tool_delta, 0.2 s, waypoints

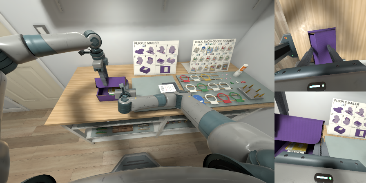R -83 491 502, -7 33 94, 100 1 7, 2. L -217 430 476, 1 100 -4, -9 4 100, 64. Base. Head -6 49. Camera 1388, 0 75 66, 100 0 0

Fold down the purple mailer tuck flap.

R499499500500498500498 L501502504499501500497 B500500500 E501500
